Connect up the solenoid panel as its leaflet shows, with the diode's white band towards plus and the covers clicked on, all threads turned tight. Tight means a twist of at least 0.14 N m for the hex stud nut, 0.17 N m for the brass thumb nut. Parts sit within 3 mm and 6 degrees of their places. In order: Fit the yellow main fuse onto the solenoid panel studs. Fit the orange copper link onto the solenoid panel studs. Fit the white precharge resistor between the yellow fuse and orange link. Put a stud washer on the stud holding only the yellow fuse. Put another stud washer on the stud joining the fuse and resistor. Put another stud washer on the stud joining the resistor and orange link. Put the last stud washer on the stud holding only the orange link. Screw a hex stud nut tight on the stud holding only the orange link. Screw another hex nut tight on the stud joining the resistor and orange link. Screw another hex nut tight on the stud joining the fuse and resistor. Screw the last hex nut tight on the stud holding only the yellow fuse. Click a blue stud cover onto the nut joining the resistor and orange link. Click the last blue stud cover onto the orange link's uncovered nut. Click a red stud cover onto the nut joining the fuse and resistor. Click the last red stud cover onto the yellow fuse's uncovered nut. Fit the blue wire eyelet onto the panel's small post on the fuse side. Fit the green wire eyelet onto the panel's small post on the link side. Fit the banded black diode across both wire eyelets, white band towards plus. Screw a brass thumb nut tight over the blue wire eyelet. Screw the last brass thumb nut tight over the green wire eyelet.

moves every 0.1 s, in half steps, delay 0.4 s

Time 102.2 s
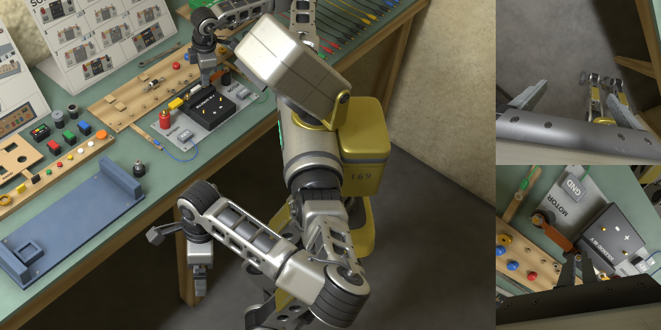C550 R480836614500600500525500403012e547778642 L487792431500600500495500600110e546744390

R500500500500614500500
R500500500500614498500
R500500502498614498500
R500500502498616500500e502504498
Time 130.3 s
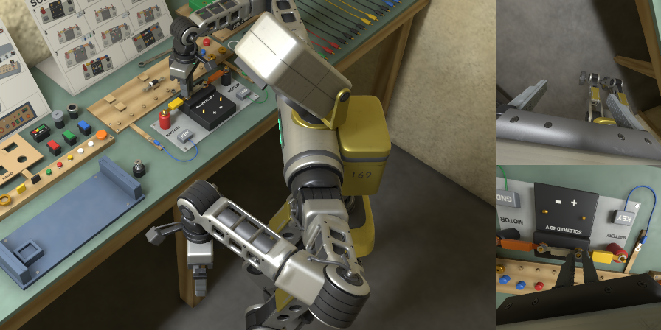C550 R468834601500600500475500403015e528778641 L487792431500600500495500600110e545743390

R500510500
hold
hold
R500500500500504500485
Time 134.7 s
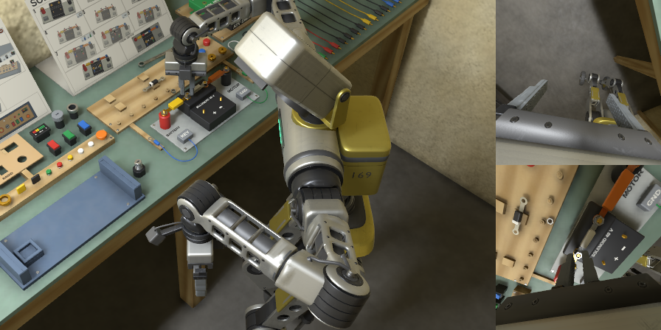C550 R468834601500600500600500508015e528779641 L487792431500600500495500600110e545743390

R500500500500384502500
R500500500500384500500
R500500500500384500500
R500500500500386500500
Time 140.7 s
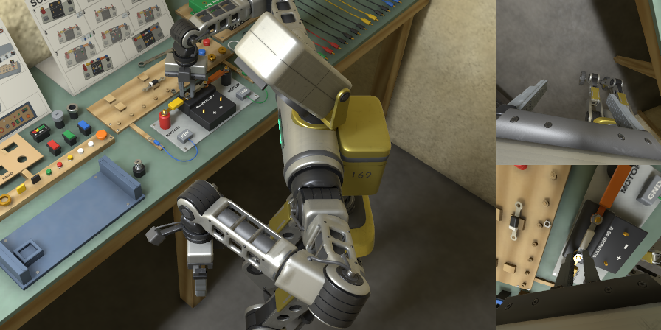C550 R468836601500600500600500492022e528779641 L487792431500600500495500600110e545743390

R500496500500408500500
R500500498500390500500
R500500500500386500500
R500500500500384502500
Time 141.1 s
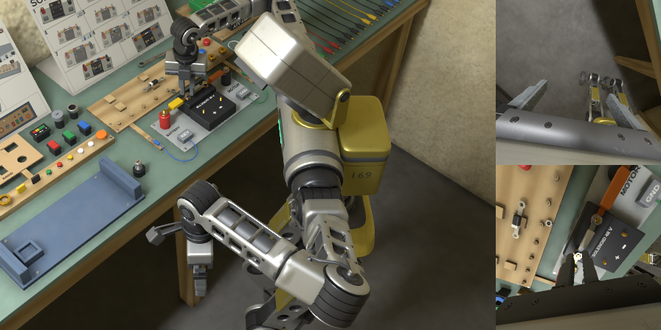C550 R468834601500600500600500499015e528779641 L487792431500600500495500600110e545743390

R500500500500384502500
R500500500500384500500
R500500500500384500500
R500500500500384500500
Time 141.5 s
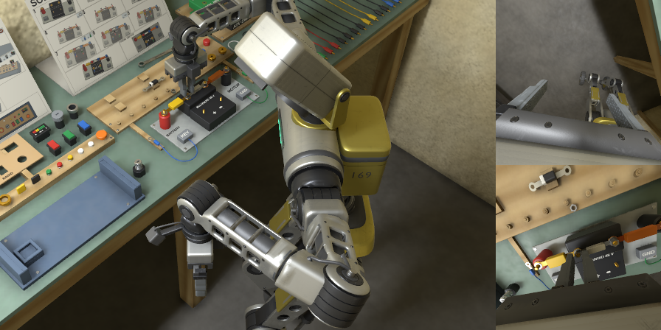C550 R468834601500600500568500573015e528779641 L487792431500600500495500600110e545743390

R500500500500386502500
R500500500500386502500
R500500500500384500500
R500500500500384500500
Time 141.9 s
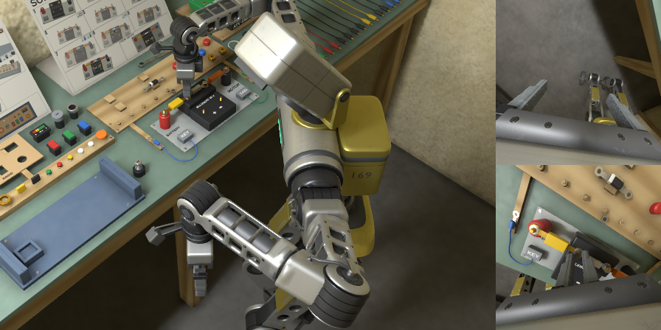C550 R468834601500600500487500599015e528779641 L487792431500600500495500600110e545743390

R500500500500386500500
R500500500500386502500
R500500500500384502500
R500500500500384500500
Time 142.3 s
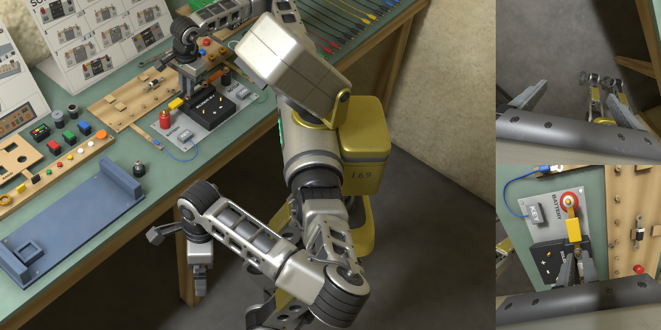C550 R468834601500600500416500554015e528779641 L487792431500600500495500600110e545743390

R500500500502384500500
R500500500500384500500
R500500500500386500500
R500500500500386500500
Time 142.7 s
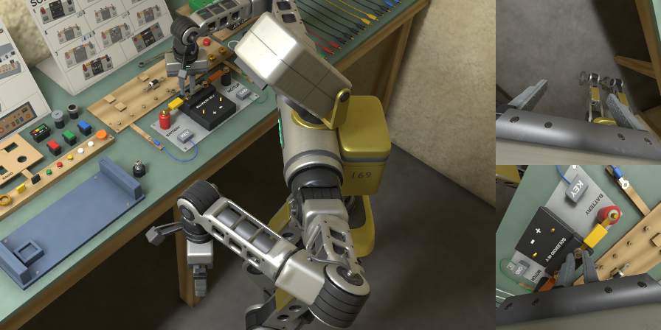C550 R468834601500600500405500470015e529779641 L487792431500600500495500600110e545743390

R500500500500384500500
R500500500500384502500
R500502500500392502500
R500508500500434500500
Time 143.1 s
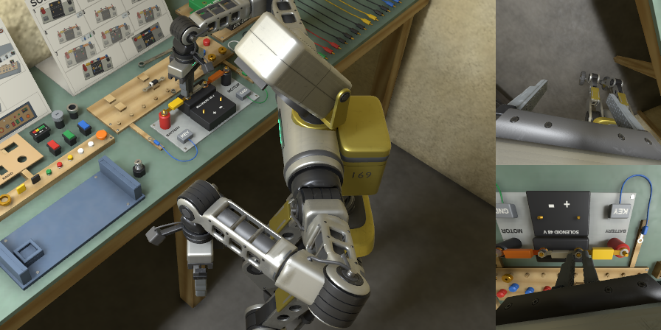C550 R468834601500600500461500408015e528779641 L487792431500600500495500600110e545743390

R500514500500478500500
R500512500500496500500
hold
hold
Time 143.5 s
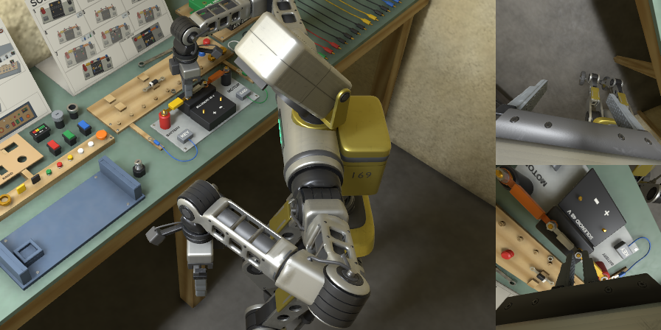C550 R468835601500600500540500408015e529779641 L487792431500600500495500600110e545743390

hold
R500500500500504500485
R500500500500514500500
R500500500500554500500
R500500500500594500500
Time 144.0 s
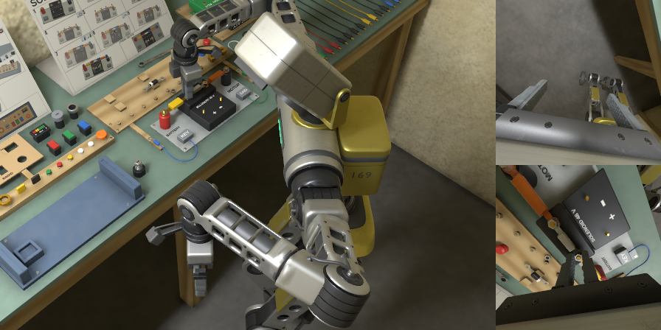C550 R468836601500600500544500410015e528780641 L487792431500600500495500600110e545743390

R500500500500610500500
R500500500500614498500
R500500500500616498500
R500500500500616500500
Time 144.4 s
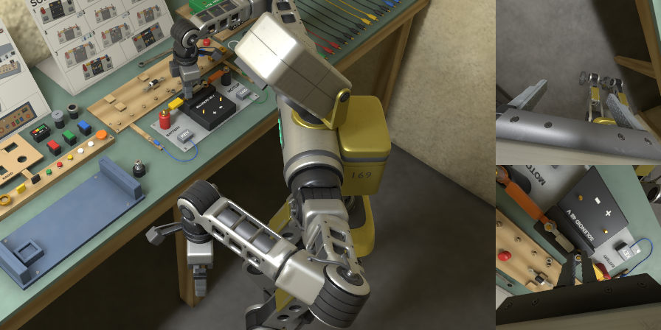C550 R468836601500600500526500403012e528780641 L487792431500600500495500600110e545743390

R500500500500614500500
R500500500500614500500
R500500500500616500500
R500500500500616500500
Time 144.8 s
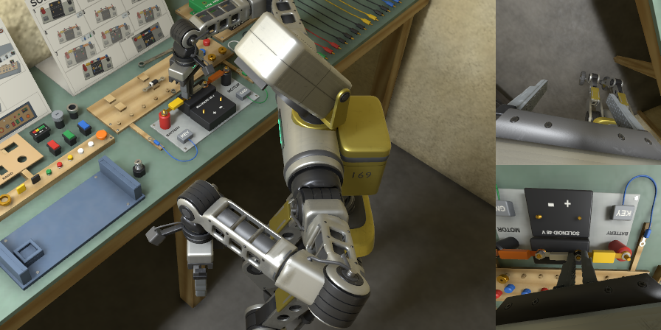C550 R468836601500600500445500417012e528780641 L487792431500600500495500600110e545743390

R500500500500614500500
R500500500500614500500
R500500500498614500500
R500500500498614500500
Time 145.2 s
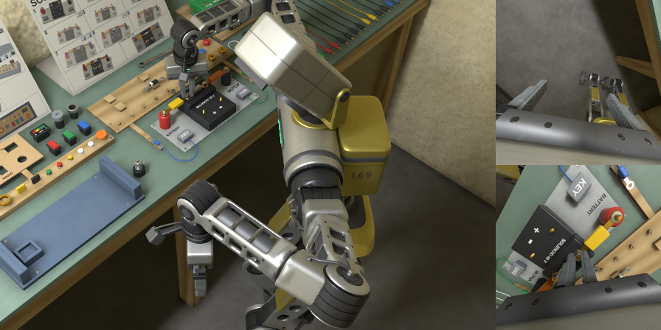C550 R468837601500600500401500489012e528780641 L487792431500600500495500600110e545743390

R500500500500614500500
R500500500500616498500
R500500500500616498500
R500500500500614500500
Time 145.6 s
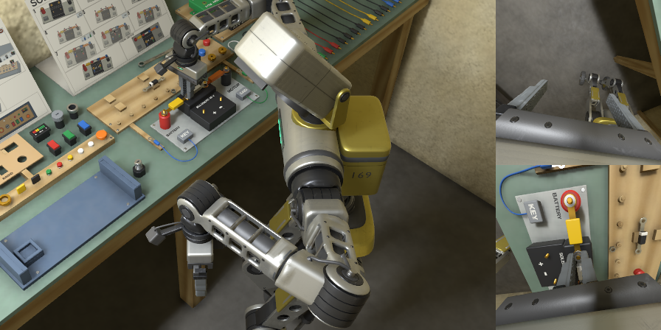C550 R468837601500600500427500568012e528780641 L487792431500600500495500600110e545743390

R500500500500614500500
R500500500500616500500
R500500500500616500500
R500500500500614500500
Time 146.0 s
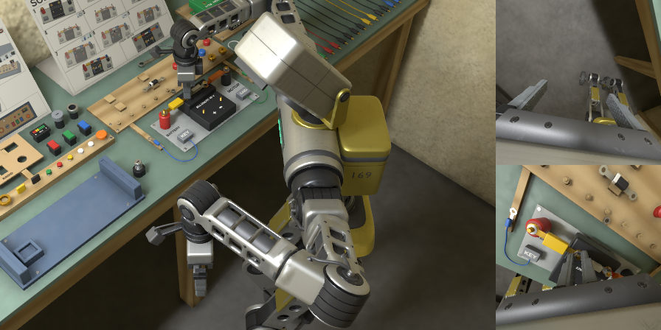C550 R468837601500600500505500600012e528780641 L487792431500600500495500600110e545743390

R500500500500614500500
R500500500498608500500
R500500500498568500500
hold
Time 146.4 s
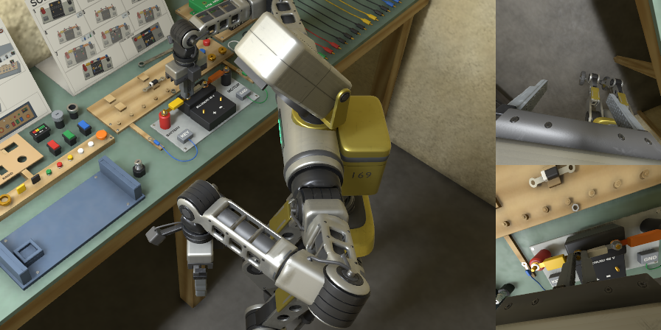C550 R468837601500600500579500561012e528780641 L487792431500600500495500600110e545743390

hold
R500500500500500500500
hold
R500500500500500500510
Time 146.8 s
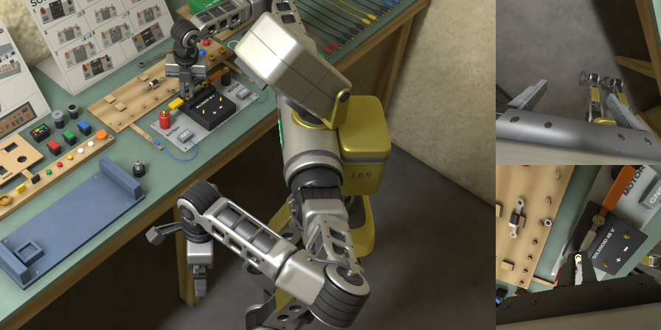C550 R468837601500600500600500494012e528780641 L487792431500600500495500600110e545743390

R500500500500500500503
R500498500
R500490500
R500484500500492500500
R500488500500452500500
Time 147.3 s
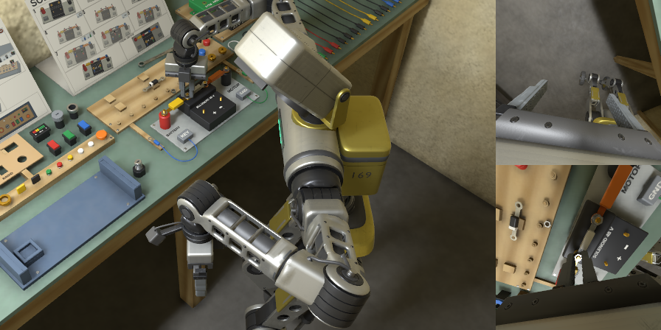C550 R468837601500600500600500492022e528780641 L487792431500600500495500600110e545743390

R500496500500408500500
R500500500500388500500
R500500500500386500500
R500500500500386500500
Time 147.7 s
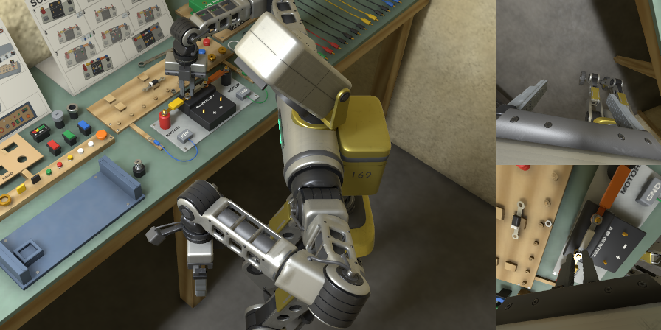C550 R468835601500600500600500495015e529780641 L487792431500600500495500600110e545743390

R500500500500384502500
R500500500500384502500
R500500500500384502500
R500500500500384500500
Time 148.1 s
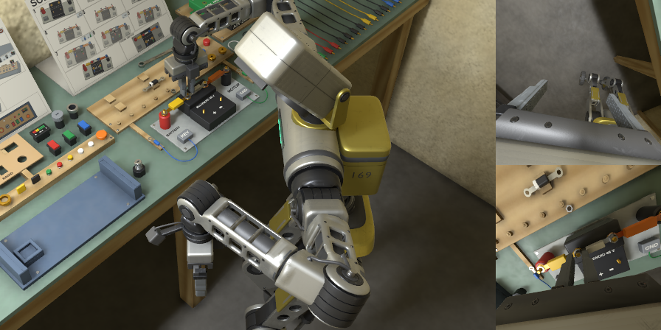C550 R468834601500600499576500565015e528780641 L487792431500600500495500600110e545743390

R500500500502386500500
R500500500500386500500
R500500500500384500500
R500500500500384502500
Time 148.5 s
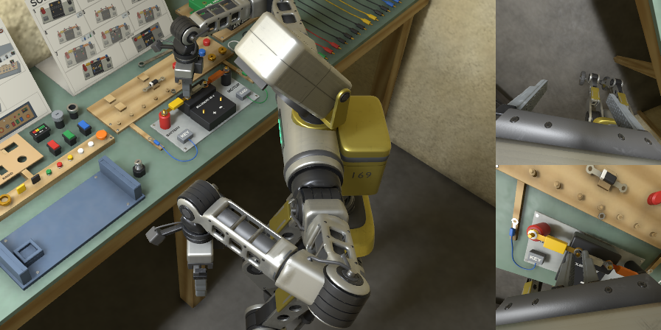C550 R468834601500600499498501600015e529780641 L487792431500600500495500600110e545743390

R500500500500384500500
R500500502500386500500
R500500500500386500500
R500500500500384500500
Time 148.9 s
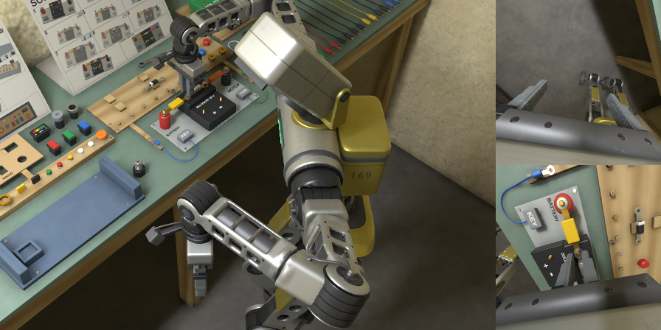C550 R468834601500600500422500563015e528780641 L487792431500600500495500600110e545743390

R500500500500384500500
R500500500500386500500
R500500500500386502500
R500500500500384502500
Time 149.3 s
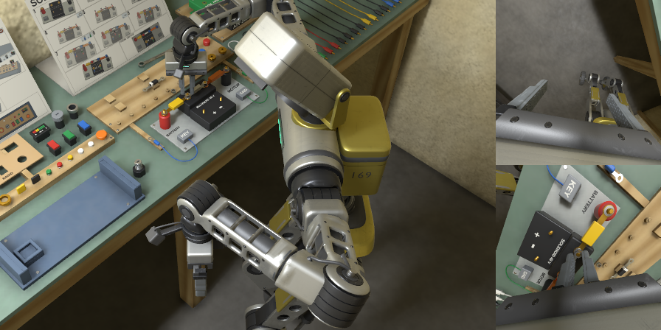C550 R468834601500600500402500481015e528780641 L487792431500600500495500600110e545743390

R500500500500384500500
R500500500500384500500
R500502500500392500500e500496502
R500508500500434500500
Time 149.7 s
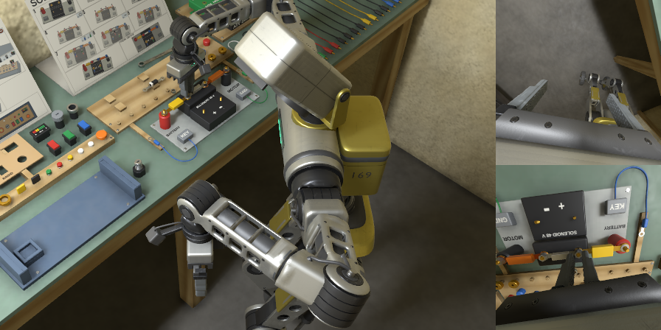C550 R468834601500600500451500413015e528780641 L487792431500600500495500600110e545743390

R500516500500478500500
R500514500500496500500
hold
hold
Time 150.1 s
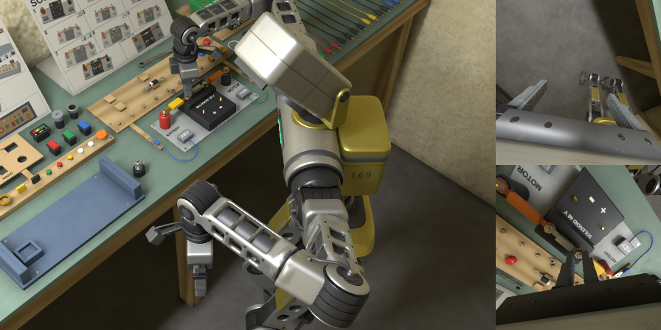C550 R468834601500600500534500406015e529780641 L487792431500600500495500600110e545743390

R500500500500504500485
R500500500500514500500
R500500500500552500500
R500500500500592500500
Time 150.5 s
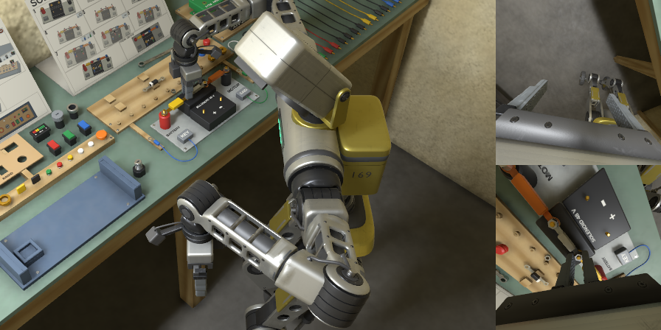C550 R468837601500600500544500410015e528780641 L487792431500600500495500600110e545743390

R500500500500608500500
R500500500500612500500
R500500500500612498500
R500500500500612498500
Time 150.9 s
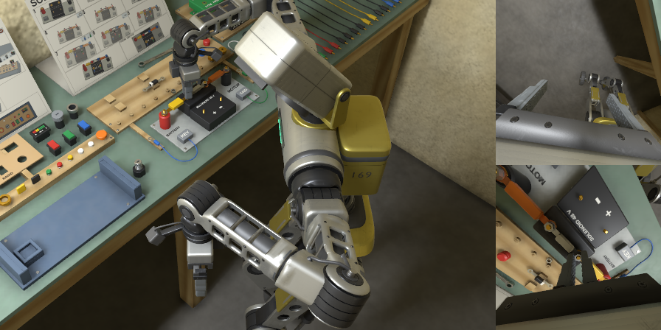C550 R468837601500600499527499404012e528780641 L487792431500600500495500600110e545743390

R500500500500612500500
R500500500500612500500
R500500500500612500500
R500500500500612500500
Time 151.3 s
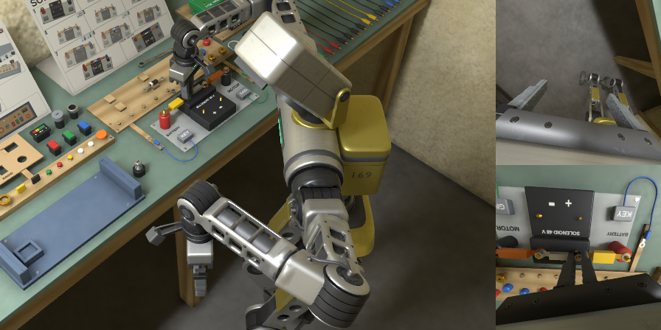C550 R468837601500600500447500415012e528780641 L487792431500600500495500600110e545743390

R500500500500612500500
R500500500500612500500
R500500500500612500500
R500500500498612500500
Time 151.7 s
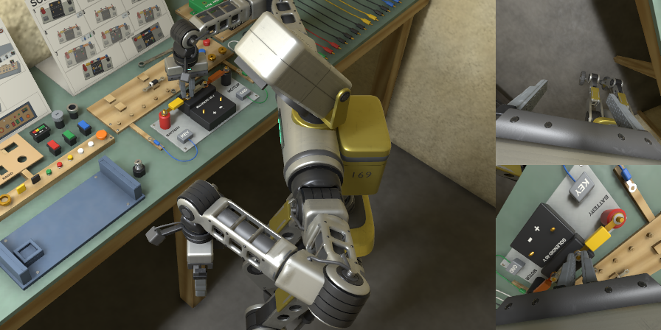C550 R468837601500600500401500484012e528781641 L487792431500600500495500600110e545743390

R500500500498612500500
R500500500500612498500
R500500500500612498500
R500500500500612500500
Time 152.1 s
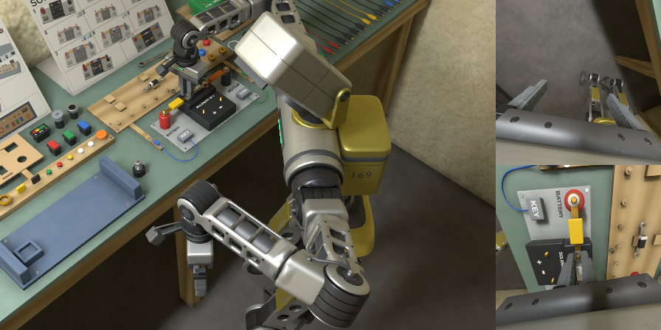C550 R468837601500600500422500563012e528781641 L487792431500600500495500600110e545743390

R500500500500612500500
R500500500500612500500
R500500500500612500500
R500500500500612500500
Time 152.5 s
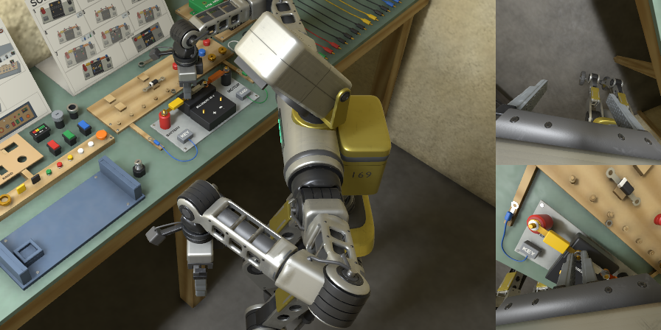C550 R468837601500600500496500600012e528781641 L487792431500600500495500600110e545743390

R500500500500610500500
R500500500500608500500
R500500500500588500500e500492500 Le500502500
R500500500498562500500
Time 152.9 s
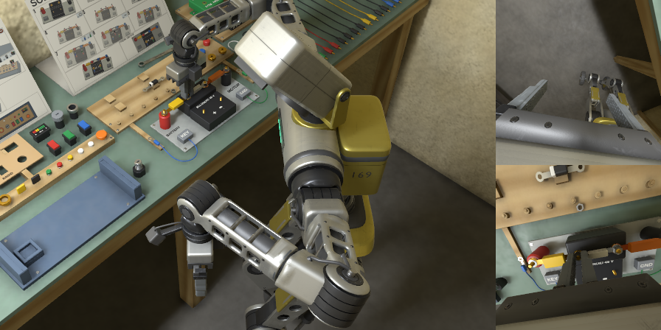C550 R468837601500600500572500569012e528781641 L487792431500600500495500600110e545743390

R500500500498536500500
hold
hold
R500500500500500498510
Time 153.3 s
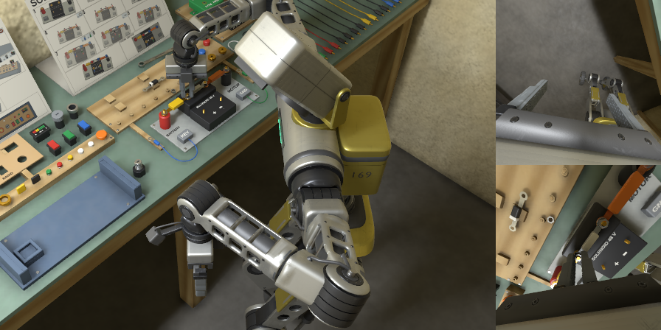C550 R468837601500600500600500501012e528780641 L487792431500600500495500600110e545743390

R500500500500500498509
hold
hold
R500498500
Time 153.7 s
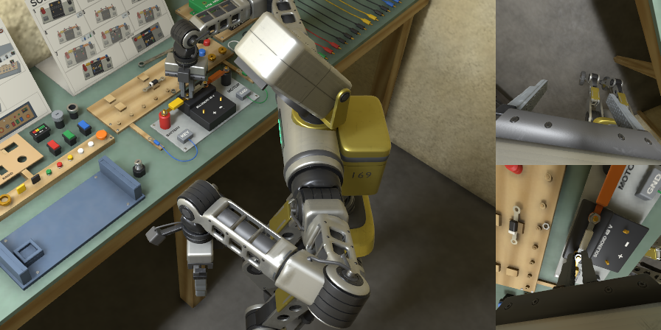C550 R468837601499600500599500486012e529780641 L487792431500600500495500600110e545743390

R500488500
R498478502500494500500
R492480513500464502500
R482486527500430502500
R477494534500412500500
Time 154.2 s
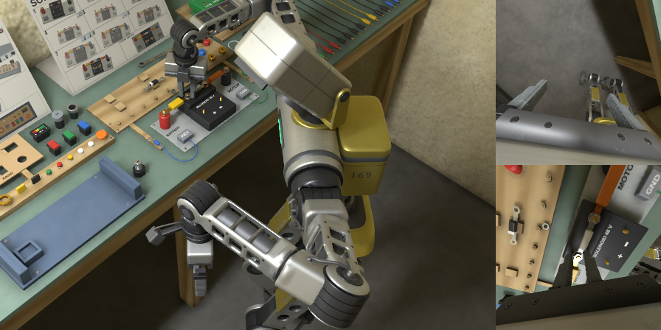C550 R468837601500600500599500486021e528780641 L487792431500600500495500600110e545743390

R475500536500404500500
R475514536502402500500
R475528536502402502500
R475538536500404502500
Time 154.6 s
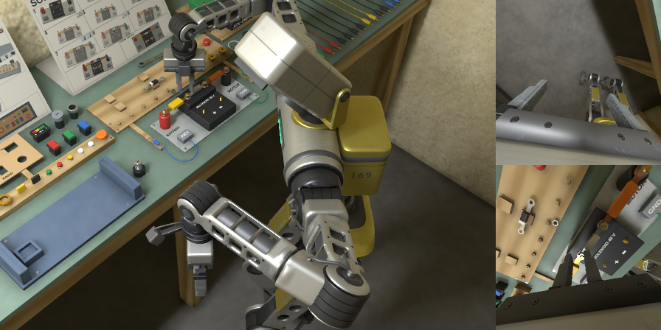C550 R466833604500600500599500513021e529779641 L487792431500600500495500600110e545743390

R477540532500408500500
R482534525500426500500
R487524518500450502500
R493512509500474502500
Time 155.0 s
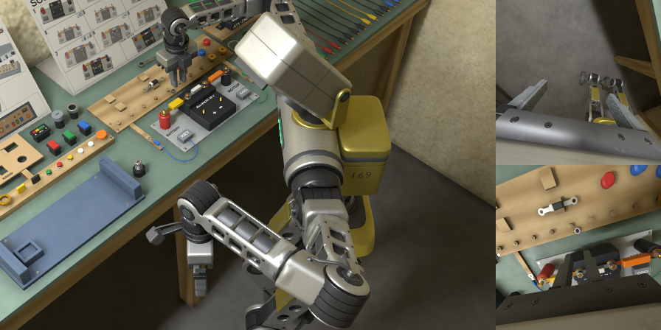C550 R461836612500600500565500576021e527781641 L487792431500600500495500600110e545743390

hold
hold
R500514500
R500528500
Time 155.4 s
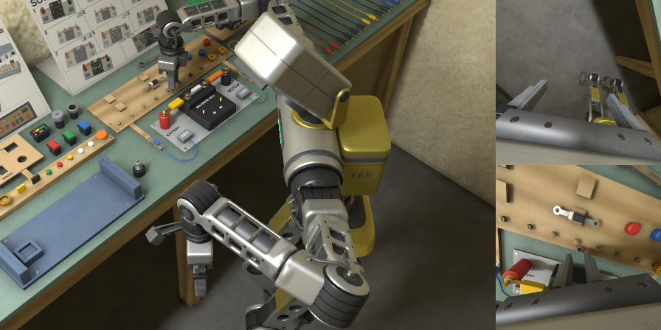C550 R457843617500600499516501599021e525784640 L487792431500600500495500600110e545743390

R502530500
R502524500
R500512500
hold
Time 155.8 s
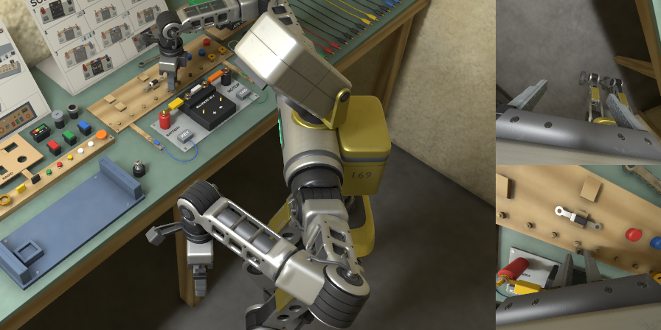C550 R456845618500600499513501599021e525784640 L487792431500600500495500600110e545743390

hold
R500500500500498500479
hold
hold
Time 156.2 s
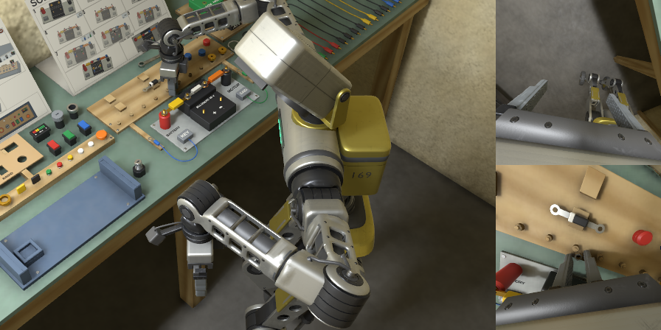C550 R457850618500600499513501599021e525785640 L487792431500600500495500600110e545743390

hold
R500496500
R500480500
R500464498502494500500
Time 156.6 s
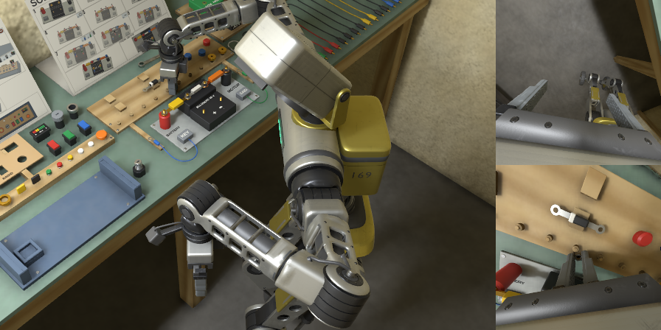C550 R457850618500600499512501599014e525785640 L487792431500600500495500600110e545743390

R498460488502458500500
R498466476500418500500
R497474468500400500500
R497476466500394500500
R497478466500392500500
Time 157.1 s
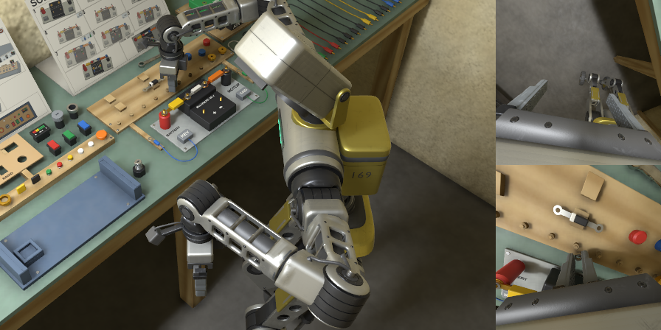C550 R457846617500600500510500599014e525785640 L487792431500600500495500600110e545743390

R497478468500394500500
R495478468500394500500
R495478468500394500500
R497482468500394500500e476502491
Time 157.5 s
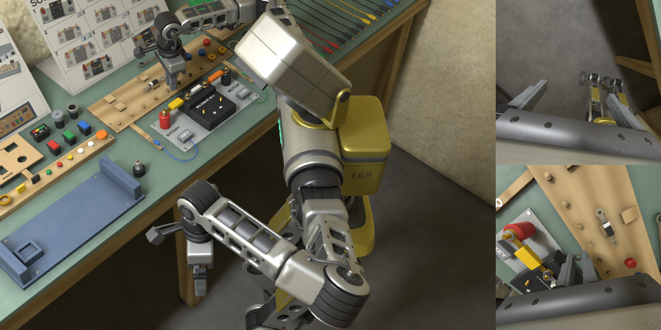C550 R456838610500600500435500576014e522786639 L487792431500600500495500600110e545743390

R497484468500392500500
R497488466500392500500
R497496468500394500500
R497500468500394500500
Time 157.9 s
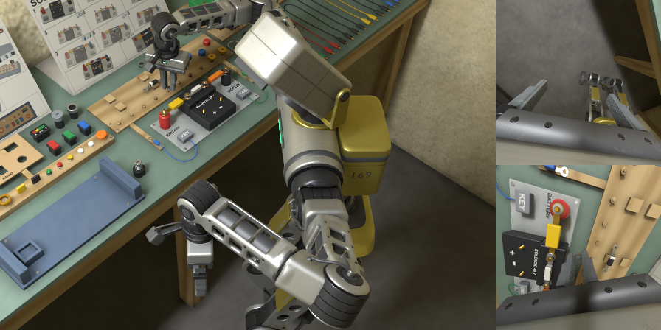C550 R455834604500600500401500516014e519788638 L487792431500600500495500600110e545743390

R497500468500392500500
R497500468500392500500
R495500468500394500500
R497500468500394500500
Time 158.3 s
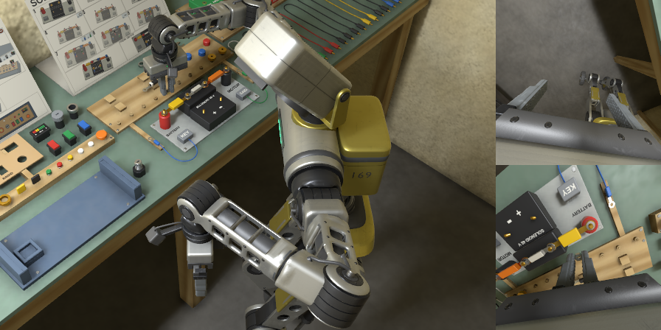C550 R454832597500600500421500439014e514789636 L487792431500600500495500600110e545743390

R497500470500398500500
R496500476500418502500
R497500482500442502500
R498500490500468500500
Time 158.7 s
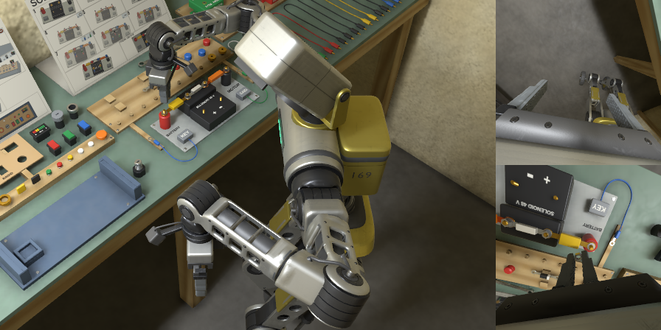C550 R454832590500600500490500401014e509792634 L487792431500600500495500600110e545743390

hold
hold
R500500500500500500500
hold
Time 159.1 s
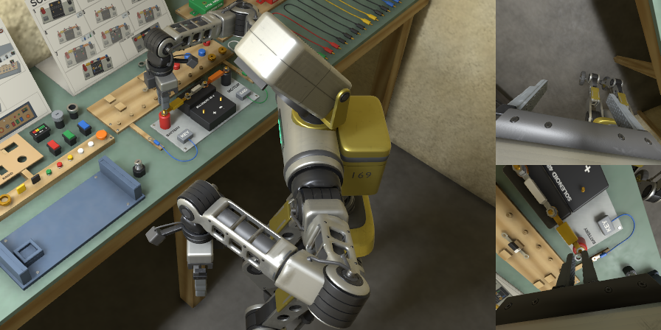C550 R453832585500600500550500413014e506793632 L487792431500600500495500600110e545743390

R500506500
R502512500
R502514502
R500514500
R500514500
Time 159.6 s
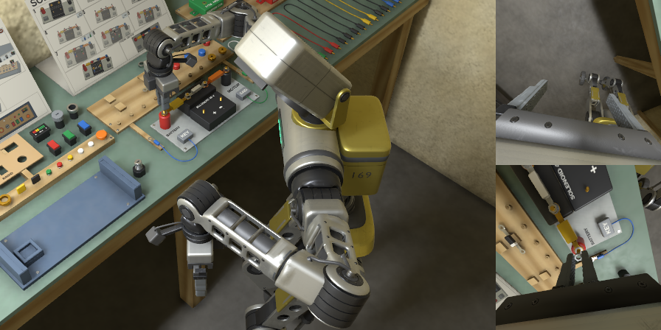C550 R453832584500600500554500416014e505793631 L487792431500600500495500600110e545743390

R500512500
R500508500
hold
hold
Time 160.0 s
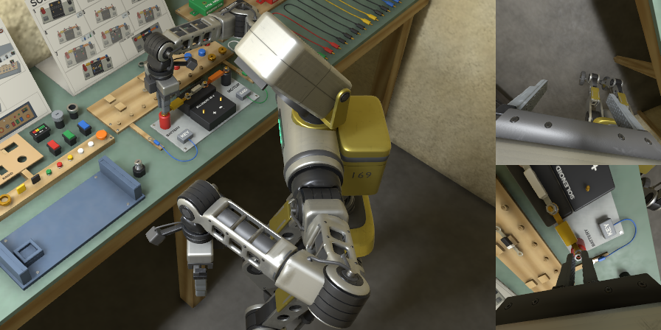C550 R453835584500600500554500416014e506794631 L487792431500600500495500600110e545743390

R500502500500548500500
R500502500500594500500
R500502502500610500500
R500502502500612500500
